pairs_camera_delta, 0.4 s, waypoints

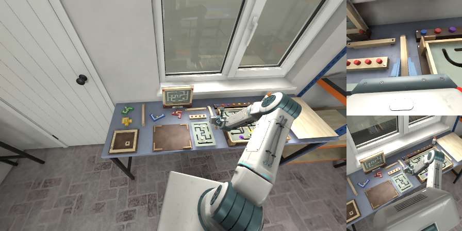R 316 5 1030, -8 -25 96, 100 -7 6, 17. Base. Camera 826, 0 -63 -78

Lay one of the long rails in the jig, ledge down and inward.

position x=-22 y=-13 z=-44 rotation rx=+0.0 ry=-3.7 rz=-4.7 grip=-17
